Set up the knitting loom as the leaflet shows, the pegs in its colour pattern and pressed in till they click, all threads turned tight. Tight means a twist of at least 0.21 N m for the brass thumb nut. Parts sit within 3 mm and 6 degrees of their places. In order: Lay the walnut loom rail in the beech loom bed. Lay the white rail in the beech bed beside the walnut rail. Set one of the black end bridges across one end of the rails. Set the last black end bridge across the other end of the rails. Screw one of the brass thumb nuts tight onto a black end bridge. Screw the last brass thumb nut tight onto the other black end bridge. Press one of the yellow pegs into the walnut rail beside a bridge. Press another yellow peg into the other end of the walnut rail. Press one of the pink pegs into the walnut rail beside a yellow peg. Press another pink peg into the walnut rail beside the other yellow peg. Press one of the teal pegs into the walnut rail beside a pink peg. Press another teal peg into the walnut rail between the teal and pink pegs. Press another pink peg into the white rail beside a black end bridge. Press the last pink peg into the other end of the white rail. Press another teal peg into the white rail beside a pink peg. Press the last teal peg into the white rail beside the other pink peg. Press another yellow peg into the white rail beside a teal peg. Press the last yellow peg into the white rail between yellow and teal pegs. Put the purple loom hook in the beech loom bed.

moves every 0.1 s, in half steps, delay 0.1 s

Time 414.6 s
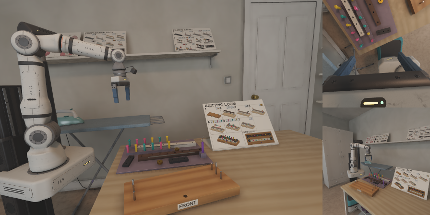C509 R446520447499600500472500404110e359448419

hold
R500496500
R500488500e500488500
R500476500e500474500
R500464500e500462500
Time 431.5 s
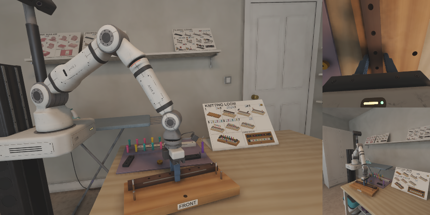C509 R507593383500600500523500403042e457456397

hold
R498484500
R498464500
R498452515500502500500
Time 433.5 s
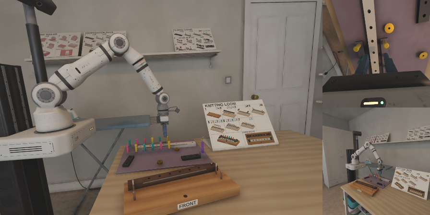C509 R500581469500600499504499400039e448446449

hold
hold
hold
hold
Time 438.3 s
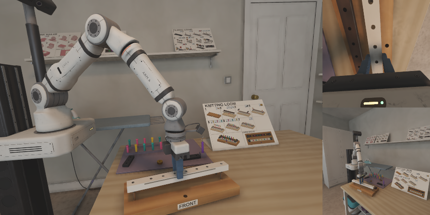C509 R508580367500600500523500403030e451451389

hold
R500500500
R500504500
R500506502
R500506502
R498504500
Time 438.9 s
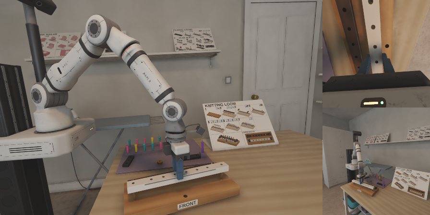C509 R509581367500600500523500403030e452451389

hold
hold
hold
R500502500
R500508500
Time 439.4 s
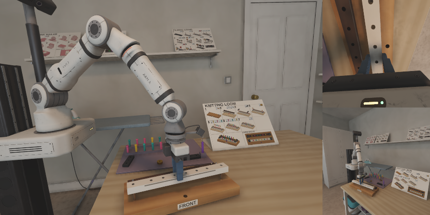C509 R508581367500600500523500403030e452452389

R500510500
R500510500
hold
hold
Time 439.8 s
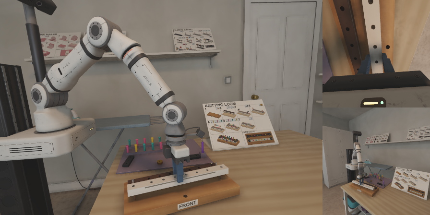C509 R508583367500600500523500403030e453453389

hold
R500500500
R500506500
R500510500
R500510500
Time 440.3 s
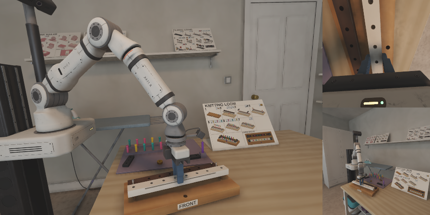C509 R508584367500600500523500403030e453454389

R500508500
R500508500
R500510500
R500510500
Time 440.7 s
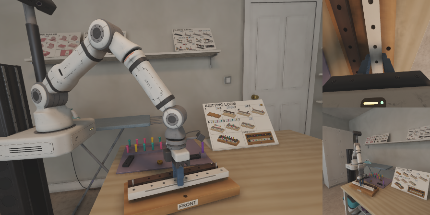C509 R508587367500600500523500403030e454455388

R500508500
R500508500
R500510500
R500510500
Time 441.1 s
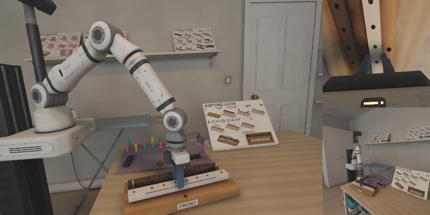C509 R508589367500600500523500403030e455457388

R500506500
hold
hold
R500504500500500500512
hold
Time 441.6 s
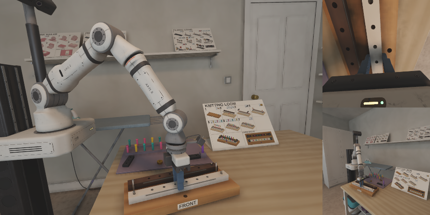C509 R508590367500600500523500403030e455458388

hold
R500500500
R499488502
R500470502
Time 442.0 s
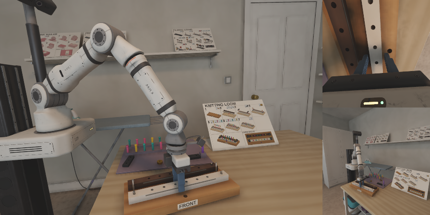C509 R508591367500600500523500403042e455458388

R507464519
R516472548500502500500
R527488576500504500500
R536500594500504500500
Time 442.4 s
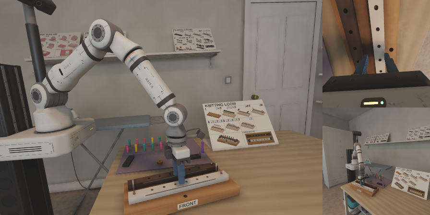C509 R510585372500600500523500403042e454454391

R538506604500504500500
R539506606500504500500
R539504606500504500500
R539506606500506500500
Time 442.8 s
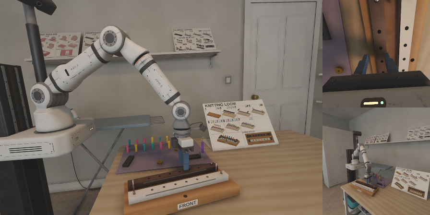C509 R518585392500600500520500402042e458456404

R539506608
R539506608501504498500
R537510604502504500500
R537518598502504500500
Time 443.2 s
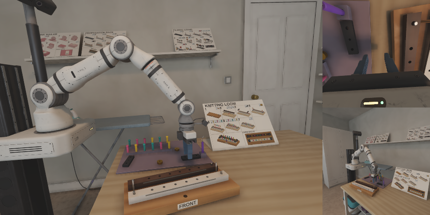C509 R526587415500600499516499401042e462460417

R531530581500504500500
R519538551
R508532523
R501516506
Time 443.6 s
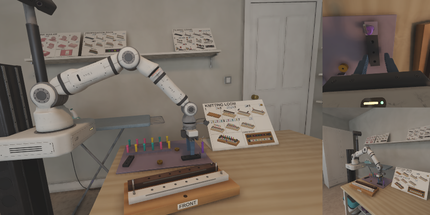C509 R533592431499600499514499401042e465469427

hold
hold
hold
R500512500
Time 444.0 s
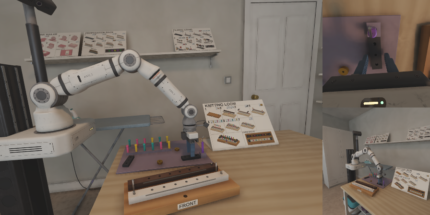C509 R533595432500600500514500401042e466471427

R499522502
R499526502
R500522500
R500514500
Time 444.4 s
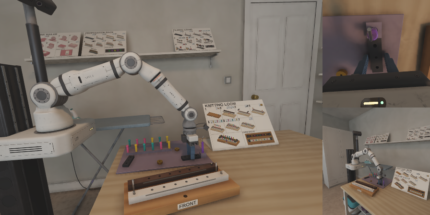C509 R533599432500600500514500401042e467474428

hold
hold
R498498499502498500460
hold
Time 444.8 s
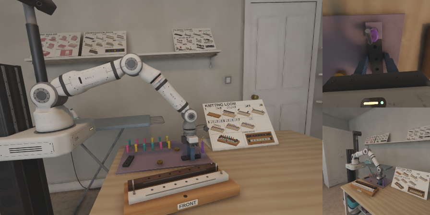C509 R533600432500600500514500401042e467475428

R500500500500500500500
hold
hold
hold
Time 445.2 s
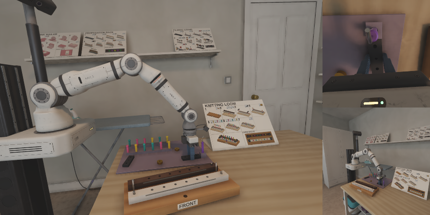C509 R533600432500600500514500401032e467475427

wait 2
R500476500
R500448498
R500414500
R498394500
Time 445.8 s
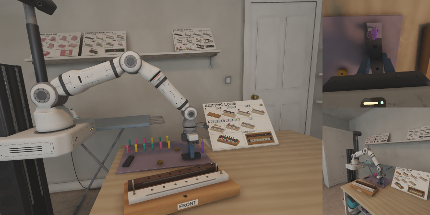C509 R533595432500600500514500401032e466471427

R498382500
R501384496500504500500
R506406482500516500500
R512436464500532500500
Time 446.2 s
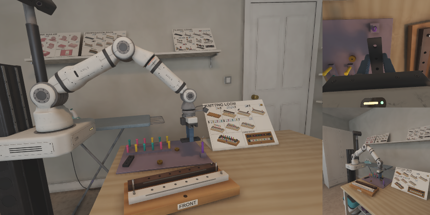C509 R533572432500600500513500401032e459456427

R521470443500550500500
R525492428500564500500
R528508421500570500500
R527516419500570500500
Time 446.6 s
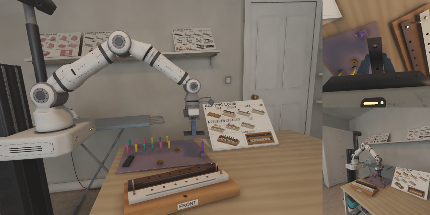C509 R536564421500600500480500402032e458454421

R527520419500572500500
R527522419500572500500
R528522421500572500500
R528522421500570498500
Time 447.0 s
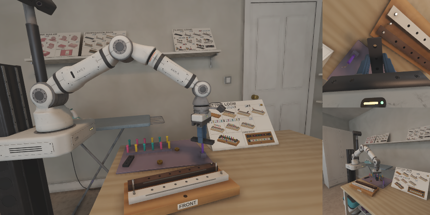C509 R542568405499600500434500425032e462462412

R527524425500568498500
R524528432500562498500
R516536450500544500500
R509536471500526500500
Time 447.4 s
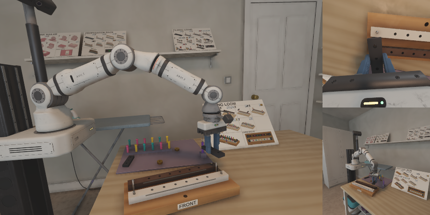C509 R548573389500600500406500465032e466473403

R503524487500512498500
R501506496500504498500
R500498500
hold
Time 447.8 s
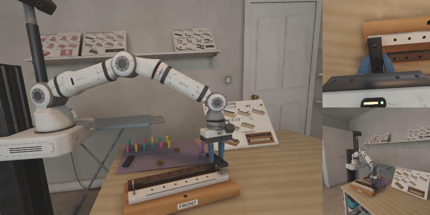C509 R549578385500600500403500477032e467478401

hold
R500500502
R499502504
R499506504
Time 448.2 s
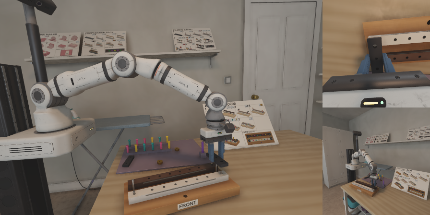C509 R549578385500600500403500477032e467478401

R500508502
R500508500
R500508500
R500510500
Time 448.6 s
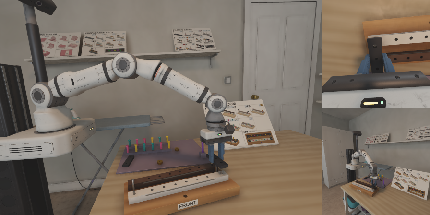C509 R549580386500600500403500477032e467479401

R500510500
R500512500
R500514500
R500508500
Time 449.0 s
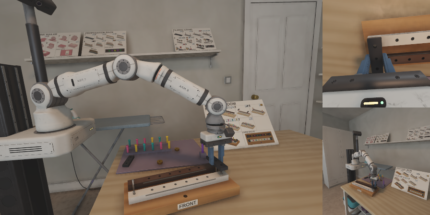C509 R549583386500600500403500477032e467481401

R500506500
hold
hold
hold
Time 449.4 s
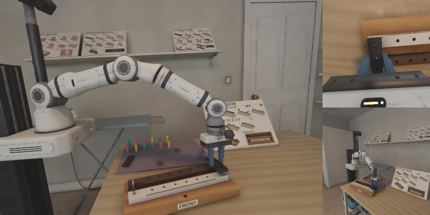C509 R549584386500600500403500477032e468482401

hold
R500500500
hold
R500504500
R500508500
R500510500
R500510500
R500512500
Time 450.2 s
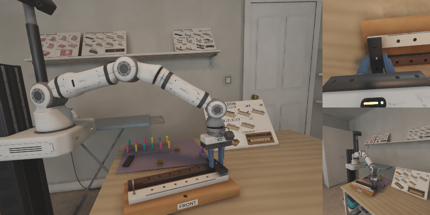C509 R549585386500600500403500477032e468483401

R500516500
R500522500
R500502500
hold
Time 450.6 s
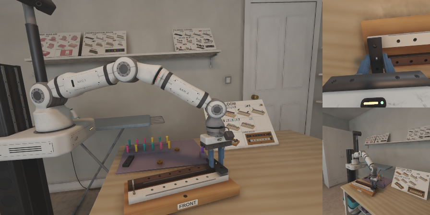C509 R549585386500600500403500477032e468484401

hold
hold
hold
hold
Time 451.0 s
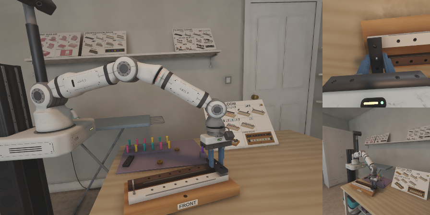C509 R549585386500600500403500477032e468483401

R498500500
R498498499
hold
hold
hold
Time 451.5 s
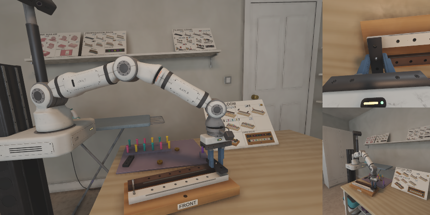C509 R549585385500600500403500477032e468483401

R500502500
R500506500
R500510500
R500510500
R500510500
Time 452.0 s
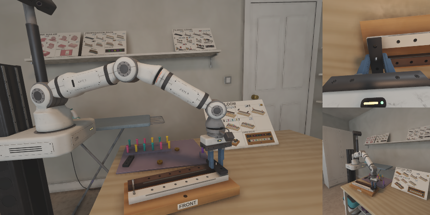C509 R549586385500600500403500477032e468484401

R500510500
R500508500
hold
hold
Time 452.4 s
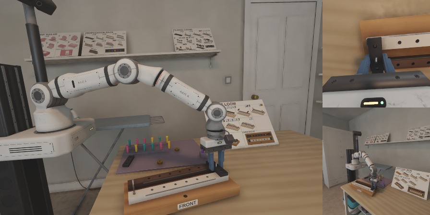C509 R549588385500600500403500477032e468485401

R498504500500500500511
hold
hold
hold
hold
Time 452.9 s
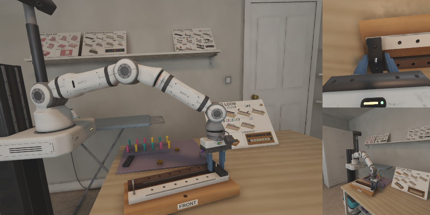C509 R549589385500600500403500477043e468485401

R500498500
R500484500
R497462503
R480448509500502500500
R450452523500506500500
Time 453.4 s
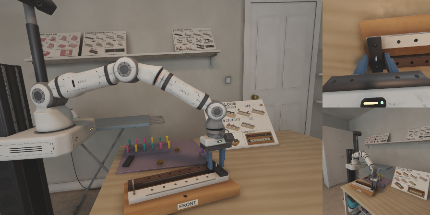C509 R549585386500600500403500477043e468482401

R419470539500508500500
R393492552500510500500
R380508557500512502500
R376514558500514502500
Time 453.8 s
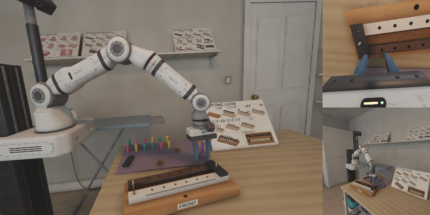C509 R534579393501600500402501482043e461462405

R376518558500514502500
R374518558500512502500
R376518558500512502500
R376516558500512502500
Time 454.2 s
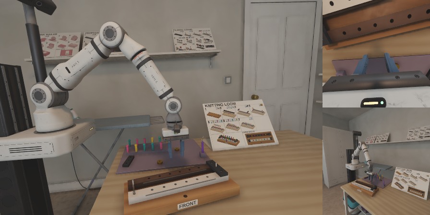C509 R508582405500600500400500492043e454447411

R376518558500514502500
R376518558500514500500
R376518558502512500500
R376516558502512501500
